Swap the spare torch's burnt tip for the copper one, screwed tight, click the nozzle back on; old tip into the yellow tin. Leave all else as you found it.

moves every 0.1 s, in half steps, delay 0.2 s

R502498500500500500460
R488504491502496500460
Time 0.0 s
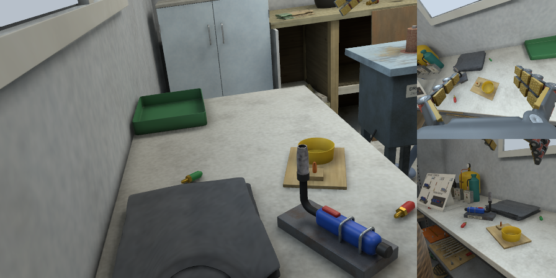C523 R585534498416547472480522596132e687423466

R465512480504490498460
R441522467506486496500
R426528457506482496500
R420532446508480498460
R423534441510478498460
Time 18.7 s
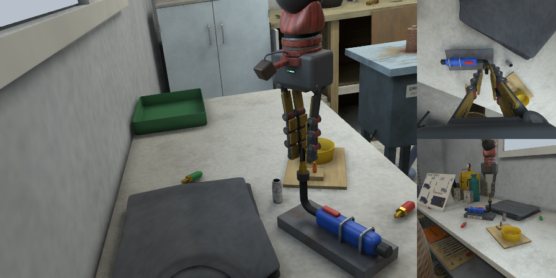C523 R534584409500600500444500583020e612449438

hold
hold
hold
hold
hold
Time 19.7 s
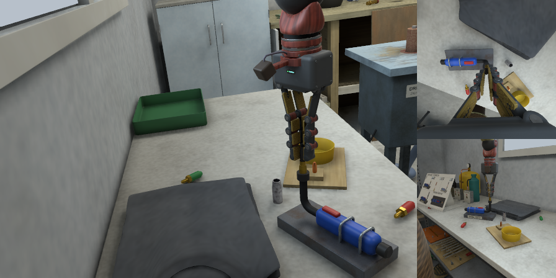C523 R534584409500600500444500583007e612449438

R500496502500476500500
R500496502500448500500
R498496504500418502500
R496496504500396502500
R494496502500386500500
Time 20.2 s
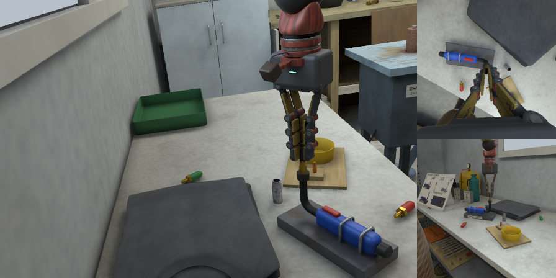C523 R534584410500600500425500566007e611449438

R494496502500384500500
R494496500498384500500
R494496498500386500500
R494494496500386500500
R494494496498384500500
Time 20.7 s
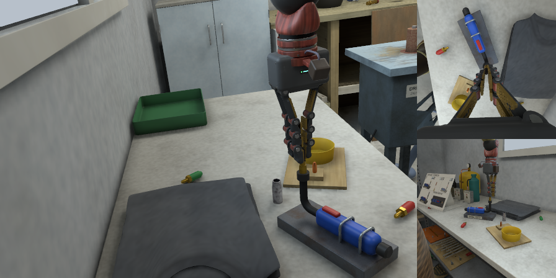C523 R532584410500600500406500467007e611450439

R496494494498384500500
R498494494500384502500
R498494492500384500500
R500494492498384500500
R502494492498386500500
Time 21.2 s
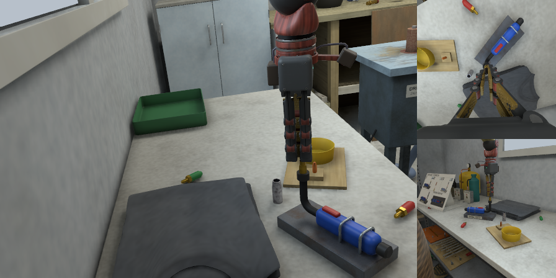C523 R531584409500600500484500401007e610451438

R502494492500386500500
R504494494500384500500
R506494494498384500500
R506494496498384500500
R508494496500384500500
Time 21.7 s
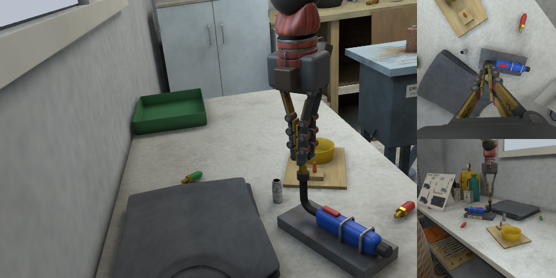C523 R532584407500600500579500439007e611451437

R508494498500384500500
R508494500500384500500
R508494500500384500500
R508494502500384500500
R506494504500384500500
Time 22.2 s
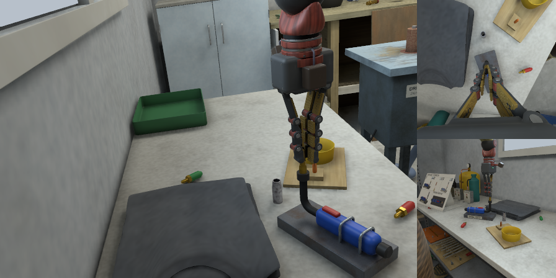C523 R533584407500600500591500541007e612450437

R506494504500388500500
R504494504500408500500
R504494504500434500500
R502494502500464500500
hold
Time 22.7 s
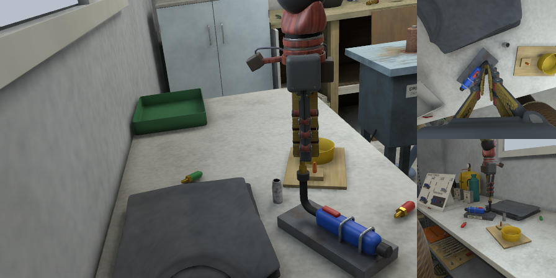C523 R534583408500600500518500598007e612449438

hold
hold
R502494500500500500510
R502494500500500500509
hold
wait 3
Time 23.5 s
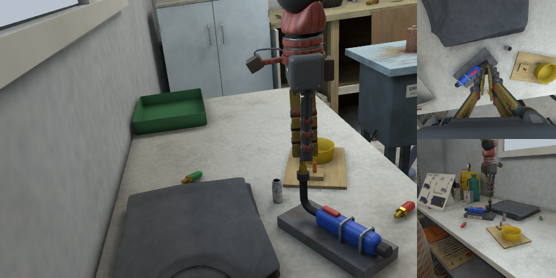C523 R534583408500600500508500600007e612449438

hold
hold
R502498502500514500500
R502498500500536500500
R502498498500566500500
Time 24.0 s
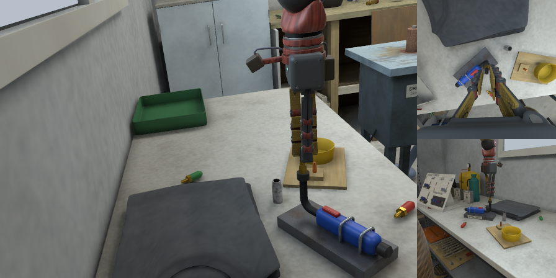C523 R534583408500600500510500600016e613449438

R500496496500594500500
R498496496500610500500
R496498496500616500500
R496498498500618500500
R496496500500618500500
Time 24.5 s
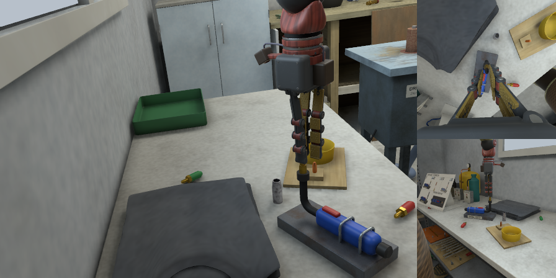C523 R534583407500600500576500565016e612450438

R496496502500616502500
R496496504500616502500
R496496504500618500500
R496496504500618500500
R496498506500616500500
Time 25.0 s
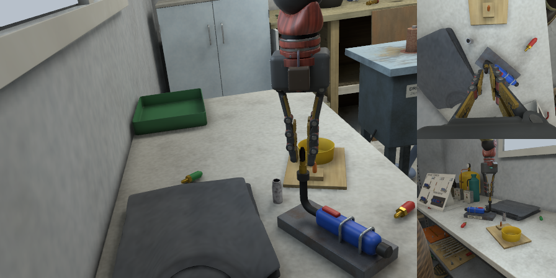C523 R532583407500600500592500462016e612451437

R498498506498616500500
R500498508498616500500
R502496508500618500500
R502496508500618500500
R502496508500616500500
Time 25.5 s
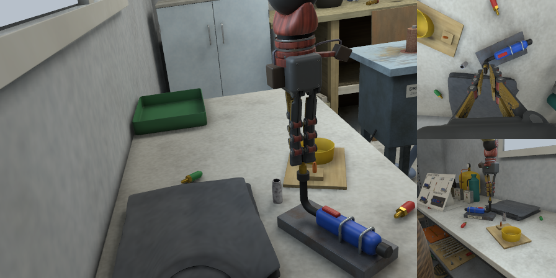C523 R531583408500600500509500400016e611452438

R504498508500616500500
R506498506500616500500
R508496506500618500500
R508496504500618502500
R508496504500616500500
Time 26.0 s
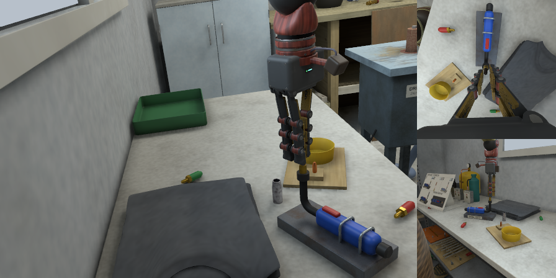C523 R532584409500600500416500446016e611451439

R508498502500616500500
R506496500500604500500
R506498498500582500500
R504496500500552500484
R504496502500522500500
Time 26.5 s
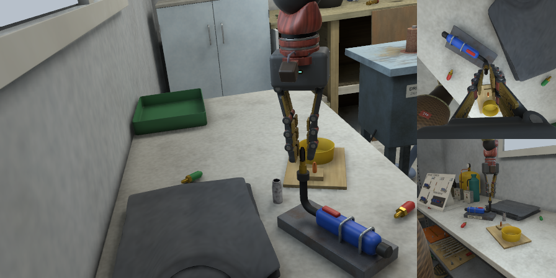C523 R533583410500600500410500544016e612450439

hold
hold
hold
hold
hold
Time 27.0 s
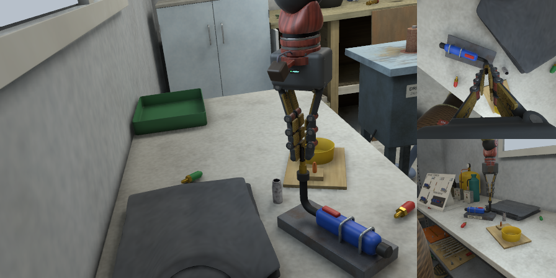C523 R533583410500600500418500557008e612450439

hold
hold
hold
R500496502500488500500
R500496502500464500500
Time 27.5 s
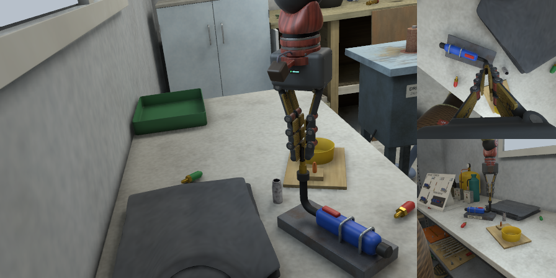C523 R533583410500600500418500557007e612450439

R498496502500434500500
R496496502500406500500
R494496502500390500500
R494496500500384500500
R494496498500382500500
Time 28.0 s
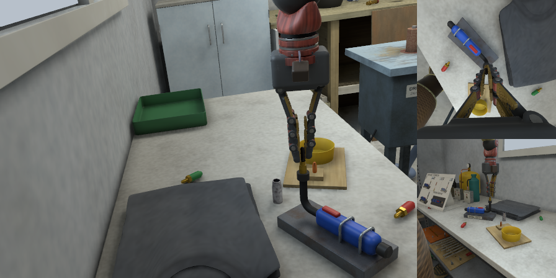C523 R533583410500600500400500504007e612451439

R494496498498382500500
R496496496498384500500
R496496494500384500500
R498496494500384500500
R498496492498384500500
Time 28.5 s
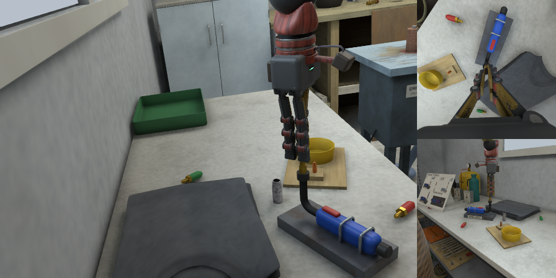C523 R531583409500600500450500413007e611452439

R500496492498382500500
R502496492500382500500
R502496492500384500500
R504496494498384500500
R506496494498382500500
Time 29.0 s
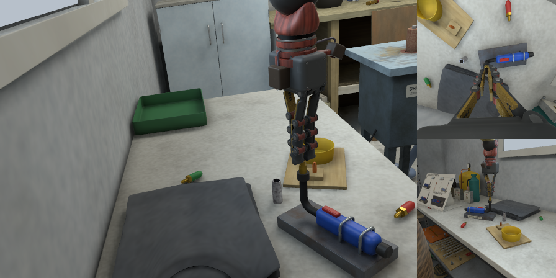C523 R531583408500600500554500416007e611452438

R506496496500382500500
R508496496500382500500
R508496498500384500500
R508496500500384500500
R508496502500382500500
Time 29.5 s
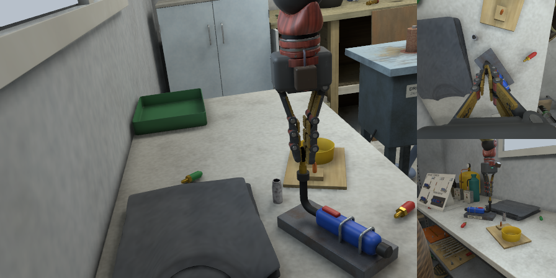C523 R533583407500600500600500509007e612452437

R506496502500382500500
R506496504500384500500
R506496504500396500500
R504496504500418500500
R504496502500448500500
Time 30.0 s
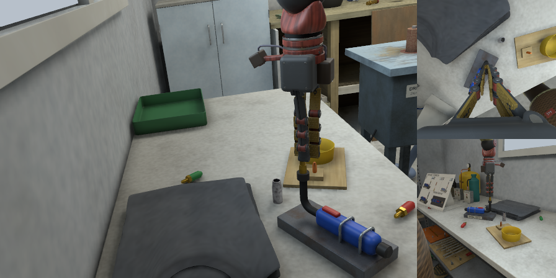C523 R534583408500600500540500592007e613451438

R502496500500478500500
R502496500
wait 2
R502496500500500500510
R502496500500500500509
hold
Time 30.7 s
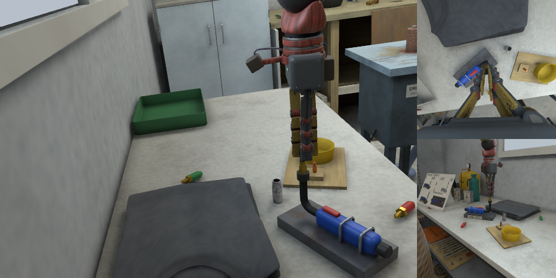C523 R534583408500600500509500600007e613450438

hold
hold
hold
R502498502500512500500
R502498500500536500500
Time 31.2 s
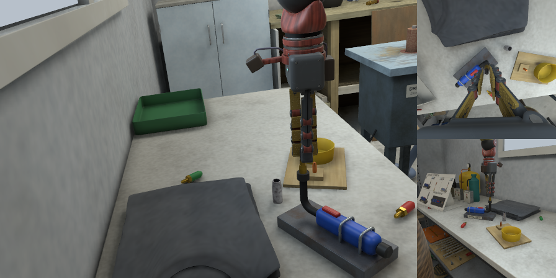C523 R534583408500600500509500600016e613450438

R502496498500566500500
R500496496500594500500
R498496496500610500500
R496498498500616502500
R496498498500618502500
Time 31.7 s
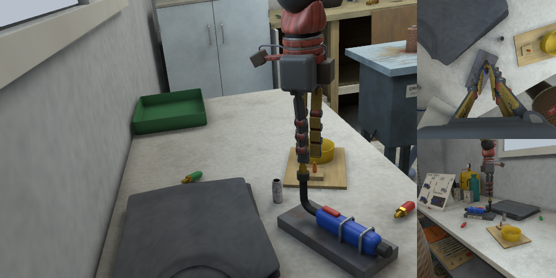C523 R534583407500600500561500580016e613451438

R496498500500618500500
R496496500498618500500
R496496502500616500500
R496496504500616500500
R496498504500616500500
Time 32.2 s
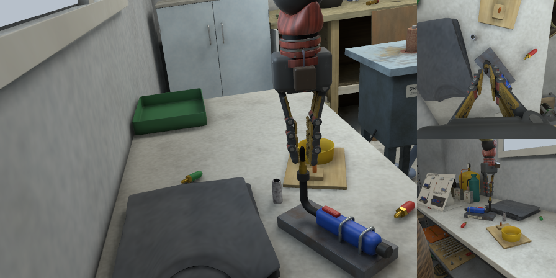C523 R532583407500600500598500483016e612452437

R496498506500618500500
R498496508500618502500
R500496508500616502500
R502496508500616500500
R502496508498618500500
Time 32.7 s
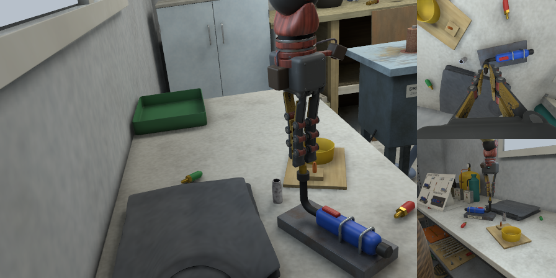C523 R531583408500600500530500405016e611452438

R502496508500618500500
R504496508500616500500
R506498506500616500500
R508498506500618500500
R508498504500618502500
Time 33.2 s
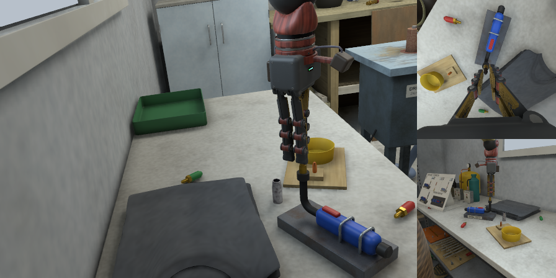C523 R531583409500600500430500429016e612452439

R508496502500616502500
R508496502500616500500
R508496500500604500500
R506498500500580500500
R504498500500550500484
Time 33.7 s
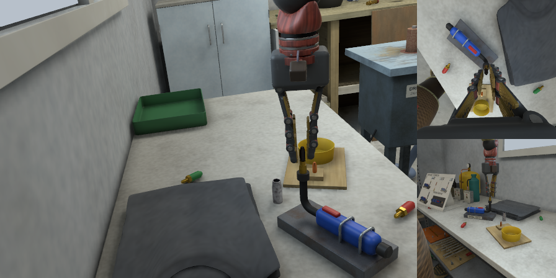C523 R533583410500600500404500529016e613451439

R502496502500522500500
hold
hold
hold
hold
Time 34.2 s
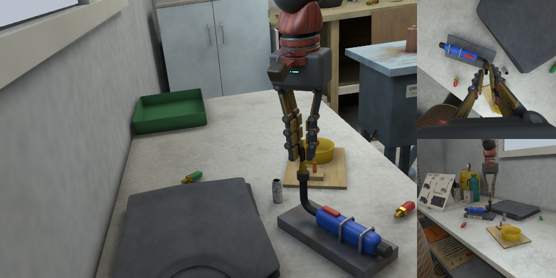C523 R533583410500600500418500557012e613451439

hold
hold
hold
hold
R500496502500488502500
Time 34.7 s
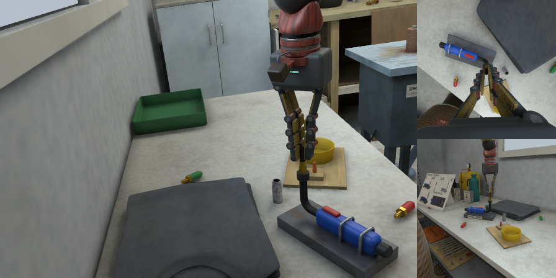C523 R533583410500600500418500557007e613451439

R500496502500464502500
R498496502500434500500
R496496502498406500500
R494496502498390500500
R494496500500384500500
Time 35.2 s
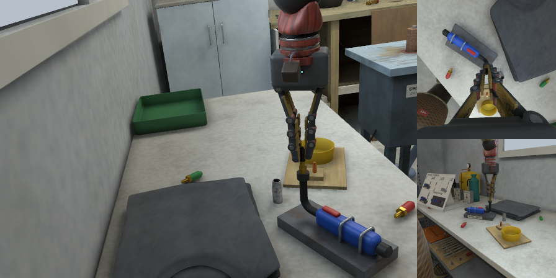C523 R533583410500600500403500525007e613451439

R494496498500384500500
R494496498498384500500
R494496496498384500500
R496496494500382500500
R498496494500382502500
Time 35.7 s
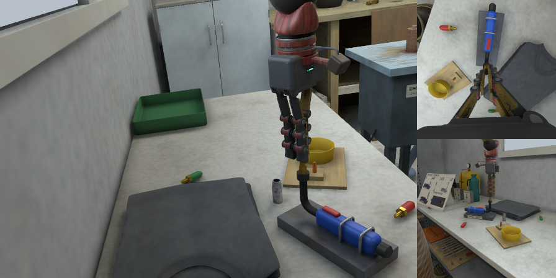C523 R532583409500600500432500426007e612452439

R498496494498384500500
R500496492500384500500
R502496492500382500500
R502496492498382500500
R504496494500384500500
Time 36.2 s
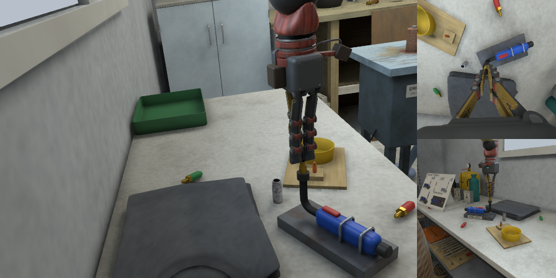C523 R531583408500600500534500406007e612453438

R506496494500384500500
R506496496500382500500
R508496496500382500500
R508496498500384500500
R508496500500384500500
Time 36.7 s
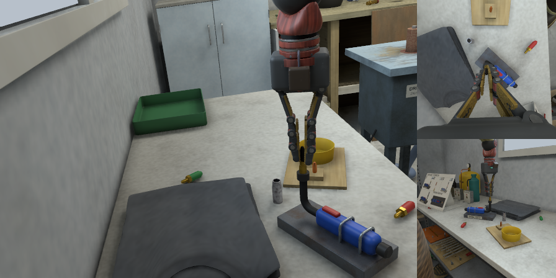C523 R532583407500600500599500487007e612452438

R508496502500382500500
R506496502500382500500
R506496504500382500500
R506496504500396500500
R504496504500420500500
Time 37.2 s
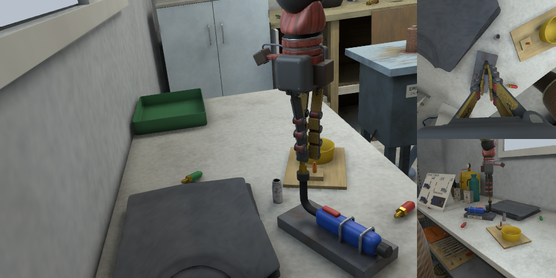C523 R534583408500600500557500582007e613452438

R504496502500448500500
hold
R502496500500494500500
hold
hold
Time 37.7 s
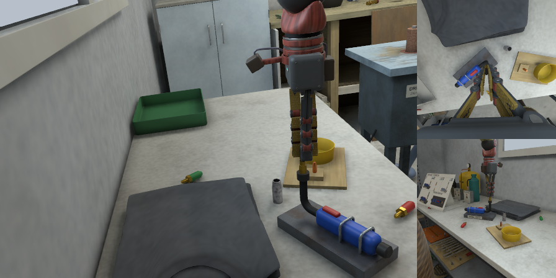C523 R534583408500600500508500600007e614451439

R502496500500502500510
R502496500500502500509
hold
hold
hold
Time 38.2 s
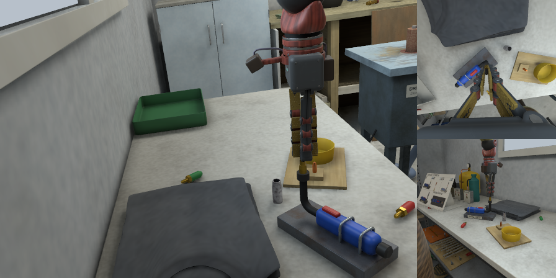C523 R534583408500600500508500600007e614451439

hold
hold
hold
R502498502500512500500
R502496500500536500500
R502496498500566500500
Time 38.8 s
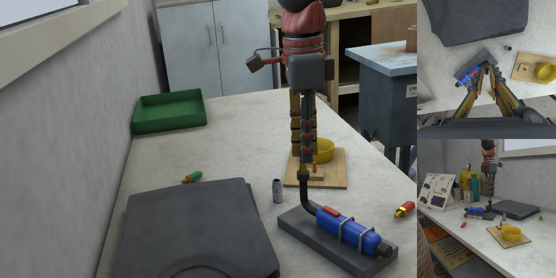C523 R534583408500600500509500600016e614451438

R500496496500594500500
R498498496500610500500
R496498496500616502500
R496498498500618502500
R496496500500618500500
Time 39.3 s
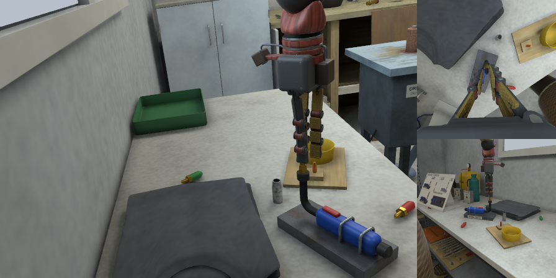C523 R534583407500600500569500573016e613452438

R496496502500616500500
R496496502500616500500
R496496504498616500500
R496496506500618500500
R498496506500618500500
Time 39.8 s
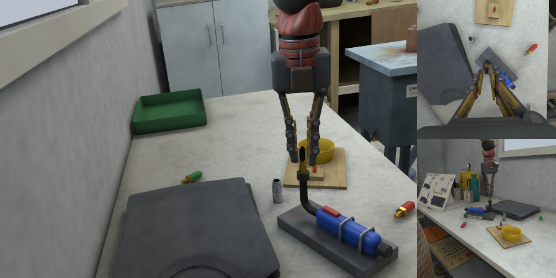C523 R532583407500600500596500473016e612453437

R498498506500616502500
R498498508500616502500
R500496508500618500500
R502496508500618500500
R504498508500616500500
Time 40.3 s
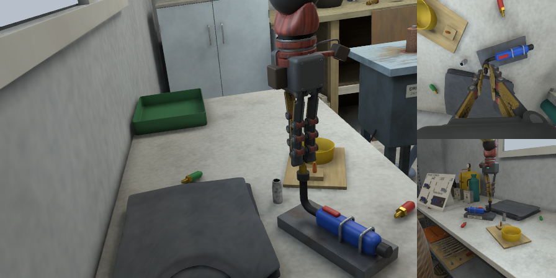C523 R531583408500600500520500402016e612453438

R506498508498616500500
R506496506498616502500
R506496506500618500500
R508496504500618500500
R508498502500616500500
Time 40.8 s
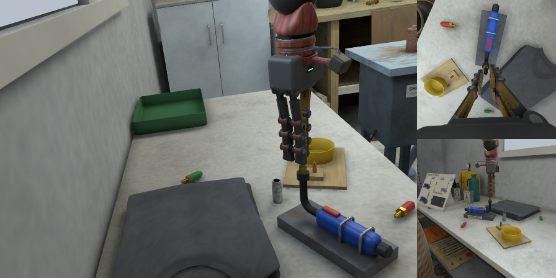C523 R531584409500600500423500437016e612452439

R508496502500616500500
R508496500500604500500
R506496500500582500500
R504498500500552500484
hold
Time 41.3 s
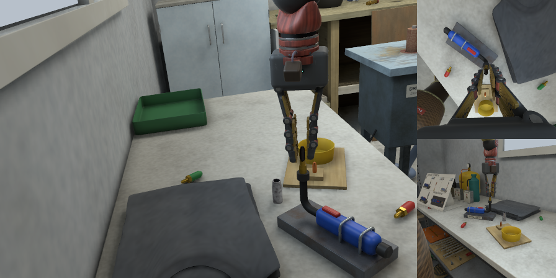C523 R533583410500600500407500536016e613452439

R502498502500504500500
R502496502
hold
hold
hold
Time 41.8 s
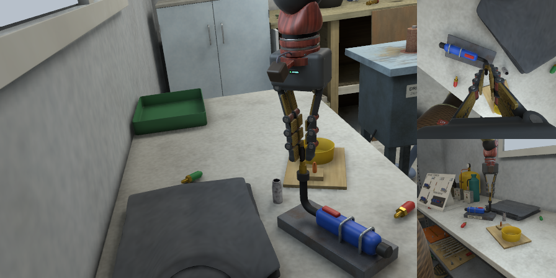C523 R533584410500600500418500557009e613452439

hold
hold
hold
R500496502500488502500
R500496502500464502500
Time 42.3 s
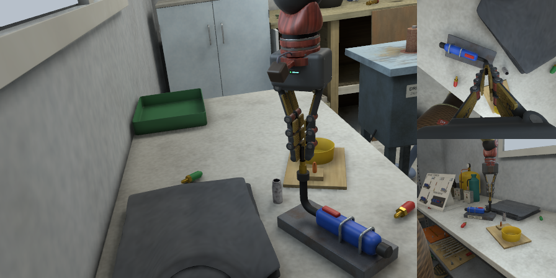C523 R533584410500600500418500557007e613452439

R498496502500434500500
R496496502500406500500
R494496502500390500500
R494496500500384500500
R494496500498384500500
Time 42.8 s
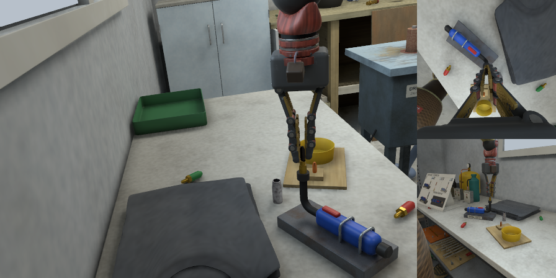C523 R533584410500600500401500514007e613452439

R494496498498384500500
R494494496500384500500
R496494494500382502500
R496494494498382500500
R498494494498384500500
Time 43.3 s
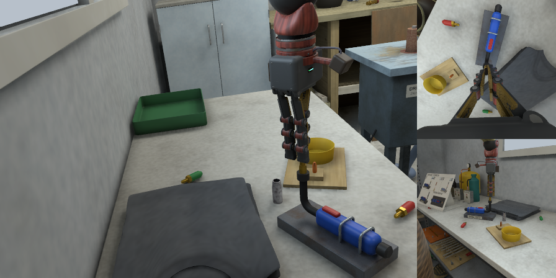C523 R531584409500600500441501419007e612453439

R500494492500384500500
R502494492500382502500
R502494492498382500500
R504494494498384500500
R504494494500384500500
